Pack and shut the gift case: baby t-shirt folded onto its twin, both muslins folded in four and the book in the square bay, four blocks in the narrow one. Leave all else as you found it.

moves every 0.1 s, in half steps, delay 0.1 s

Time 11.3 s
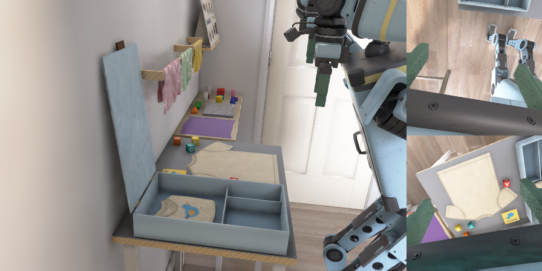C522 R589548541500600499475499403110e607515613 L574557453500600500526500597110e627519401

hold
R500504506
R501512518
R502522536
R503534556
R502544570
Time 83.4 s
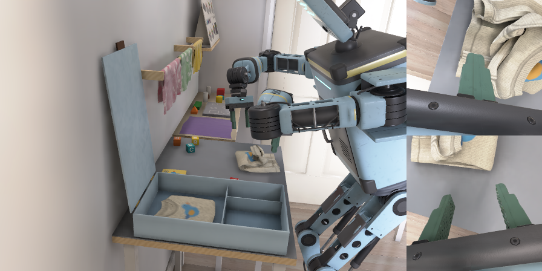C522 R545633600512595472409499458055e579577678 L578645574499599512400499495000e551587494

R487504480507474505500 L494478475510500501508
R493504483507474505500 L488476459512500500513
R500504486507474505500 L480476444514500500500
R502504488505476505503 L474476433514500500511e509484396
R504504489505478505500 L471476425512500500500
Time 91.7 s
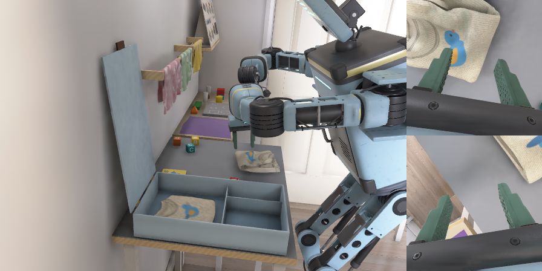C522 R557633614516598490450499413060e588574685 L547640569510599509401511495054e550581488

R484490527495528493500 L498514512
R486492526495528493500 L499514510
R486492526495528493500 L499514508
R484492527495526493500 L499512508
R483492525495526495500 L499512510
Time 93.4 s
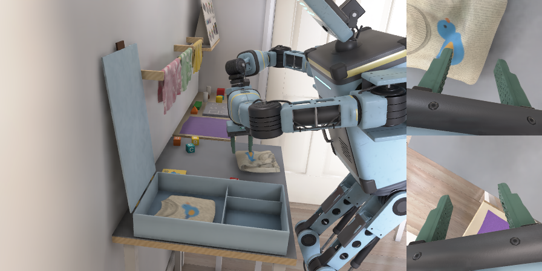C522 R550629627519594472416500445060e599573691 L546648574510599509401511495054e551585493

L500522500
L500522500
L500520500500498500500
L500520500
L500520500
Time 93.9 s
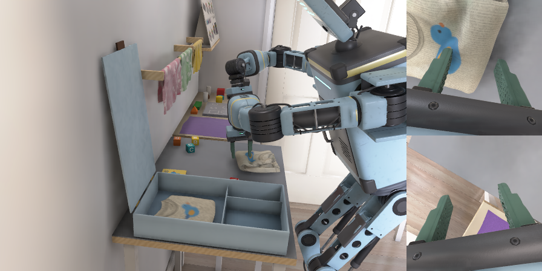C522 R550629627519594472416500445060e599573691 L546654574510599509401511494054e552589493

L500520500
L500514500
L500508500
hold
L500502500
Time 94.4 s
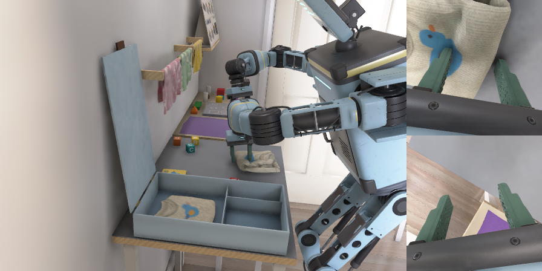C522 R550629627519594472416500445060e599573691 L546658574510599509401511494054e552591494

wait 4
L500502500
hold
L500504500
L500504500
L500506500
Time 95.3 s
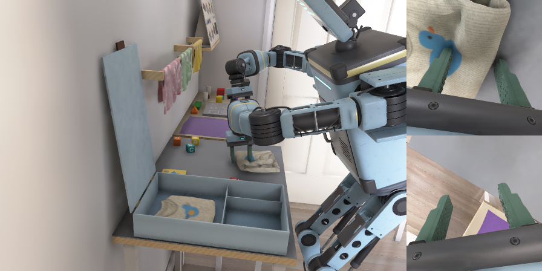C522 R550629627519594472416500445060e599573691 L546658574510599509401511494054e552591494

hold
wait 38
L500504500
L502504500500500500496
L504502501
L506502501500500500494
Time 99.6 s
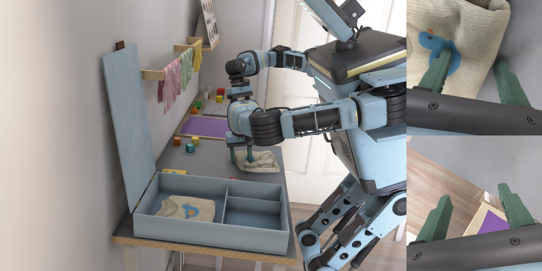C522 R550629627519594472416500445060e599573691 L546659574510599509401511494051e552591494

L506502501
L504502499500500502493
L506504499
L506504499500500500495
L506502501
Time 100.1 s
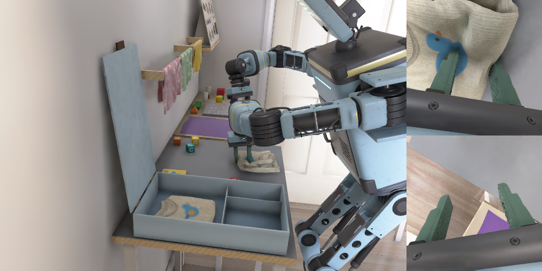C522 R550629627519594472416500445060e599573691 L548659574510599510401511494034e552591494

L506502501500500500494
L508502501
L506504499498500502495
L506504501
L506502501500500500494
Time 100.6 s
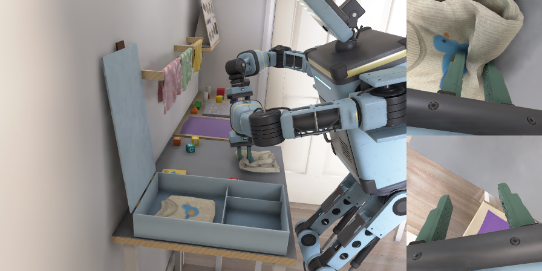C522 R550629627519594472416500445060e599573691 L549658574510599509401510494023e552591494

L506502501
L506502499500500500491
L508504501500500500491
L506504501500500500495
L504504499500500500495
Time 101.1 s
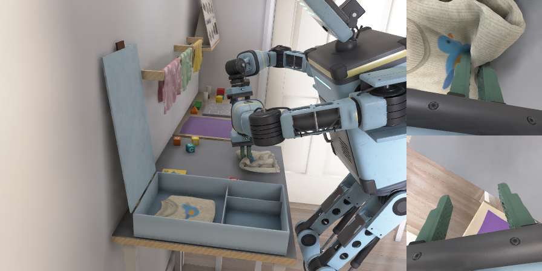C522 R550629627519594472416500445060e599573691 L551658574510599509401511494009e552591494

hold
hold
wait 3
L502496500
L504486499
L506474499
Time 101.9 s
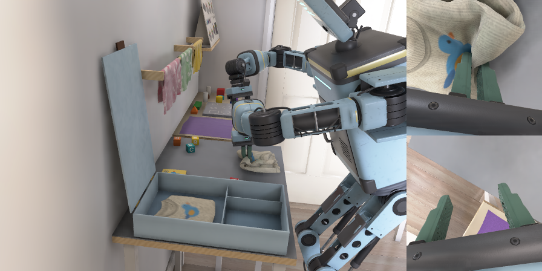C522 R550629627519594472416500445060e599573691 L552657574510599509401511494008e552591493

L506462501
L508456501
L510456501498500500500
L512456500497500505500
L516458502495500507500
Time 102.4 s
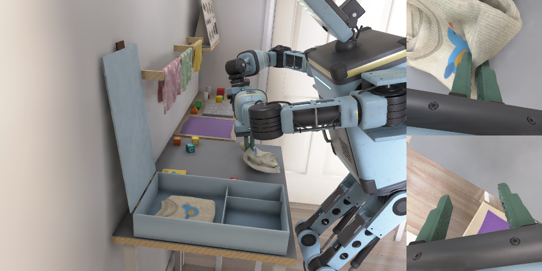C522 R550629627519594472416500445060e599573691 L554645574509599508401509494008e551584493

L516458502493500507500
L518460501493500507500
L518460501493500507500
L516460500491500507500
L512458498
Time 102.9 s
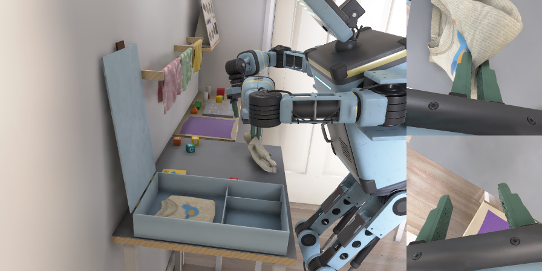C522 R550629627519594472416500445060e599573691 L559635574502600502400502494008e550578496

L506456497496500503500
L501456496
L499456494
L497456492
L497460492
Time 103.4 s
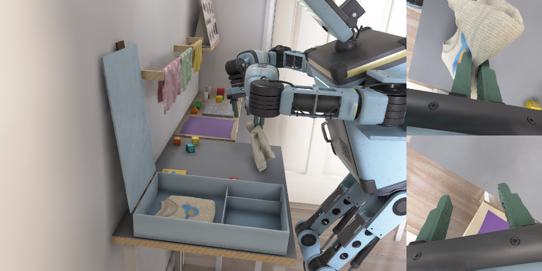C522 R550629627519594472416500445060e599573691 L560622573500600499400500494008e550569497

L497472494
L497482496
hold
L500498500
L500500500
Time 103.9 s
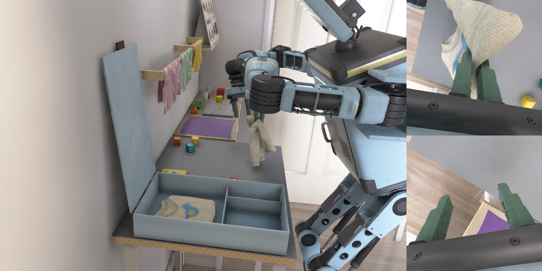C522 R550629627519594472416500445060e599573691 L559617572500600499400500494008e550567496

hold
hold
hold
hold
hold
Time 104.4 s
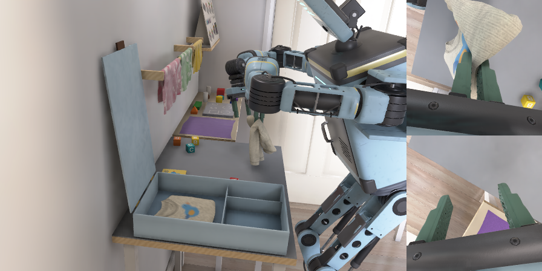C522 R550629627519594472416500445060e599573691 L559617572500600499400500494008e550567496

hold
hold
hold
hold
hold
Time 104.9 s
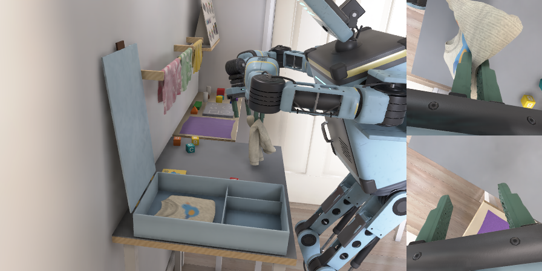C522 R550629627519594472416500445060e599573691 L559617572500600499400500494008e550567496

hold
hold
hold
hold
hold
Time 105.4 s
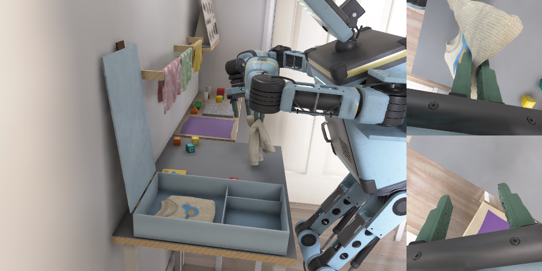C522 R550629627519594472416500445060e599573691 L559617572500600499400500494008e550567496

hold
hold
hold
hold
hold
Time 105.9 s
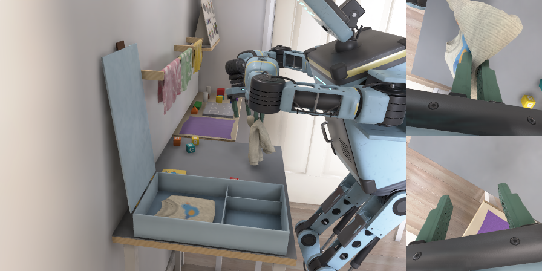C522 R550629627519594472416500445060e599573691 L559617572500600499400500494008e550567496

hold
hold
hold
hold
hold
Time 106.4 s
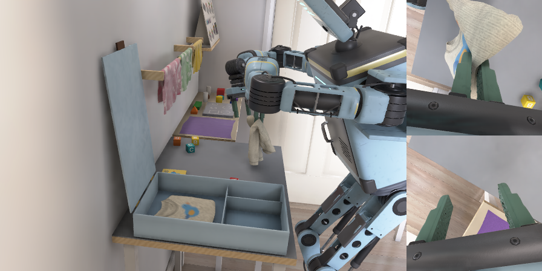C522 R550629627519594472416500445060e599573691 L559617572500600499400500494008e550567496

hold
hold
hold
hold
hold
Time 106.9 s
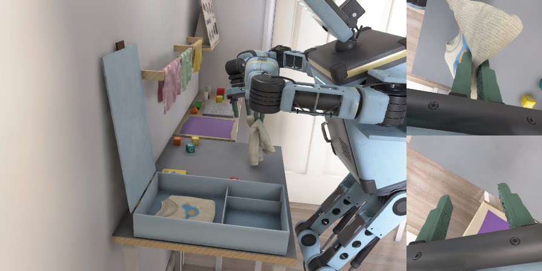C522 R550629627519594472416500445060e599573691 L559617572500600499400500494008e550567496

hold
L497496494500496500500
L492490485500490500500
L486480472500480502500
L482474462500472502500
L479472457500468500500
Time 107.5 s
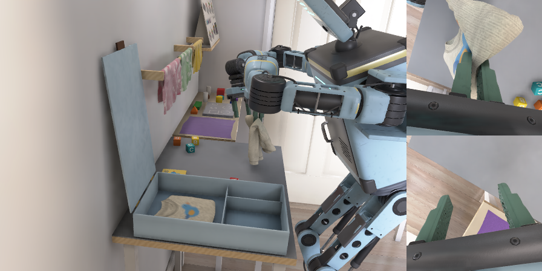C522 R550629627519594472416500445060e599573691 L557614568499600500401499483008e549564490

L477472455500466500500
L475472455500466500500
L473474455500466500500
L473480453500466502500
L473486453500466502500
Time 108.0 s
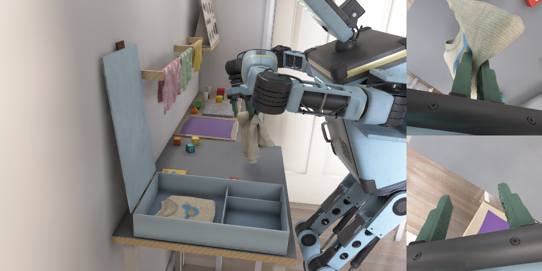C522 R550629627519594472416500445060e599573691 L551607557499600500410499455008e550561480

L471490456500466502500
L469492456500466502500
L469494456500466502500
L469494456500466502500e512490458
L469494454500466502500
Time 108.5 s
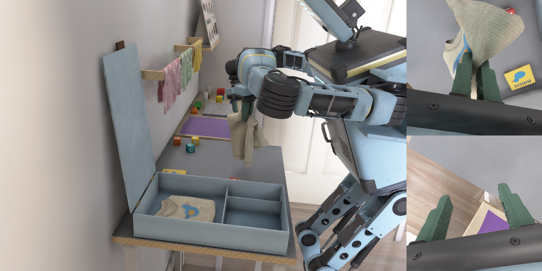C522 R550629627519594472416500445060e599573691 L543605544497600501430498429008e552560468

L469494454500466502500
L469494456500466502500
L469494456502466502500
L469496456502466502500
L468498458502466502500
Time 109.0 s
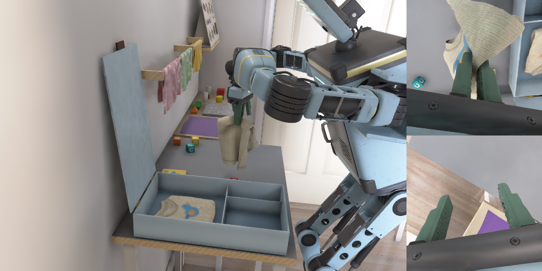C522 R550629627519594472416500445060e599573691 L534603530495600501459499409008e557559455

L468498458502466502500
L468498460503466504500
L468500460503466504500
L468500460503466504500
L468500460503466504500
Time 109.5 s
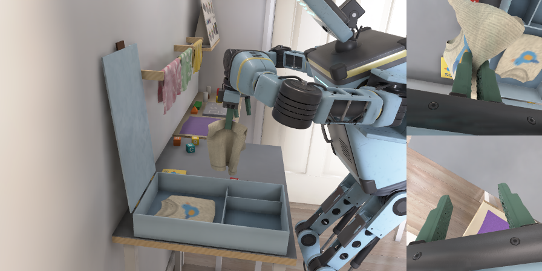C522 R550629627519594472416500445060e599573691 L525602519492600502491501400008e560560448

L468500460503466504500
L468500462505466503500
L468500462505466503500
L468500460503466504500
L468500460503466504500e512494484
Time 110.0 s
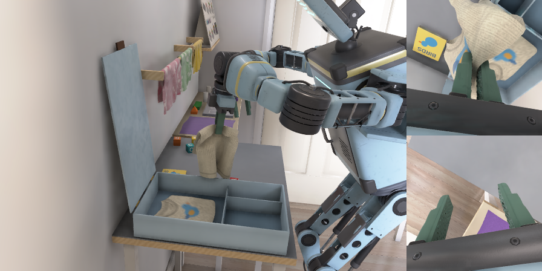C522 R550629627519594472416500445060e599573691 L516602509488599502523505403008e563561443

L468502462505466503500
L468500460505466503500
L468504464505466503500
L467502469505468505500
L467504470505468505500
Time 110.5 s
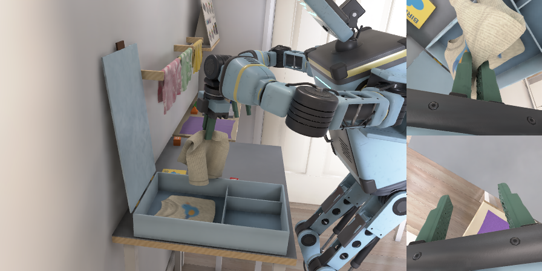C522 R550629627519594472416500445060e599573691 L507603498485599502553510416008e566561440

L467506470507466505500
L466508473507466505500
L466508475507468505500
L468506474507468505500
L468506474507466505500
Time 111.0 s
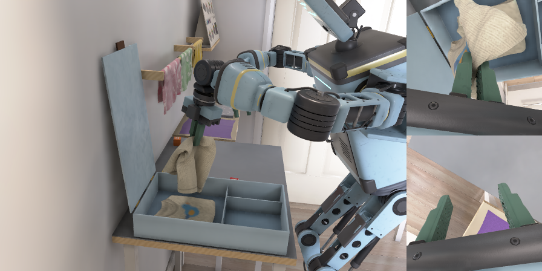C522 R550629627519594472416500445060e599573691 L498604491480598503574517434008e566562439

L468508474509466505500
L466512477509468505500
L465518479507468507500
L461524486507468507500
L460530492509468505500
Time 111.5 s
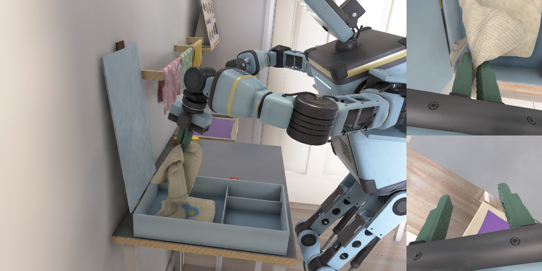C522 R550629627519594472416500445060e599573691 L488608484473596504590526465007e565566440

L463534495509472505500
L471528496507478505500
L484518498505486503500
L492506499
hold
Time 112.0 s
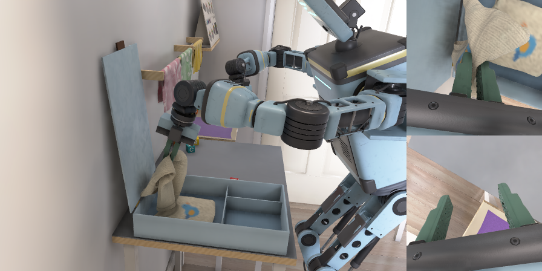C522 R550629627519594472416500445060e599573691 L480615483470595504594531486007e563569442

hold
hold
hold
hold
L500500500500498500500
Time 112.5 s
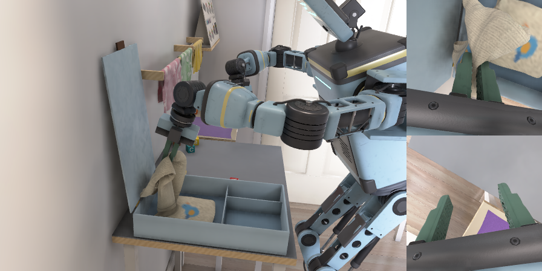C522 R550629627519594472416500445060e599573691 L480615483470595504594531486007e563569442

hold
hold
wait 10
L498500500501500504500
L494500501501500506500
L488500502502500512500
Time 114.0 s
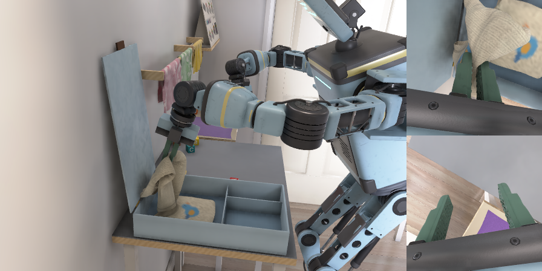C522 R550629627519594472416500445060e599573691 L480615483468595504594532486007e563569442

L484500502502500516500e506500489
L482500501505500519500e510500484
L480500501505500521500
L480500501503498520500
L482504503503498520500
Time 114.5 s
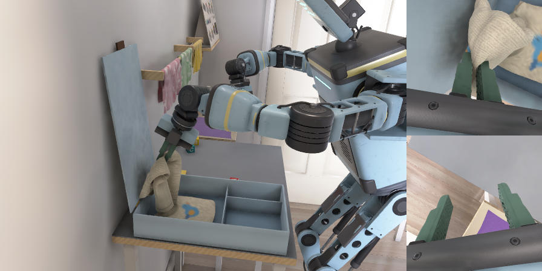C522 R550629627519594472416500445060e599573691 L475615484453588507587547488007e566571439

L488510502503500518500
L496518499502500512500
L504526499501500508500
L512530498501500506500
L522530497501500504500
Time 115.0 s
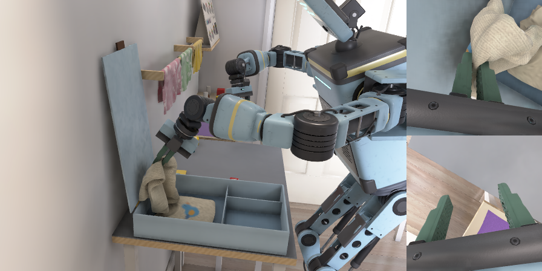C522 R550629627519594472416500445060e599573691 L474620484443582508581558489007e569575435

L528526496
L532522495
L532522495
L532522495
L532524495
